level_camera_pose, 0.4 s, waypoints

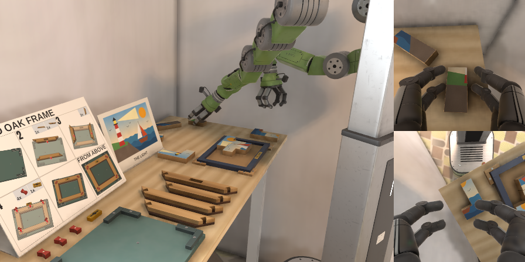R 337 441 1530, 13 98 -16, -79 0 -62, 48, tips 18 -32 131, 18 32 131, -18 31 131, -18 -32 130. L 9 543 1671, -61 75 28, 46 4 89, 49, tips 18 33 146, 18 -32 147, -18 -32 147, -18 31 146. Base. Camera 570, 1 34 94, 100 -2 0
R584610633513598484421500438048t500500500i500500500m500500500r500500500 L502636668439575528546504589049t500500500i500500500m500500500r500500500 B500500500

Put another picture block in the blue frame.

L502636667442576529546502589049r500504501
